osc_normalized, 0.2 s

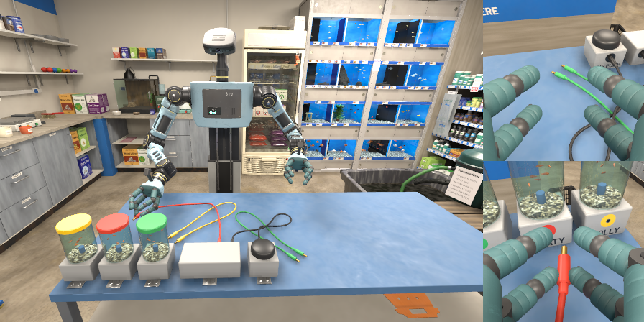R 600 -277 967, 92 -23 -33, -24 -97 0, 15, tips 19 -16 131, 19 15 131, -19 11 129, -19 -11 129. L 502 309 1042, 93 -19 -32, -21 -98 0, 36, tips 19 26 131, 19 -26 131, -19 -26 131, -19 26 131. Base. Camera 1287 52 1411, -93 4 -35, 4 100 1

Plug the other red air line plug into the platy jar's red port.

[0.135, -0.003, -0.126, 0.010, 0.002, 0.185, 0.73, 0.000, 0.000, 0.000, 0.000, 0.000, 0.000, 0.000, 0.000, 0.000, 0.000, 0.000, 0.000, 0.000, -0.002, 0.000, 0.000, 0.000, 0.000, 0.36, 0.000, 0.000, 0.000, 0.000, 0.000, 0.000, 0.000, 0.000, 0.000, 0.000, 0.000, 0.000, 0.000, 0.000, 0.000]
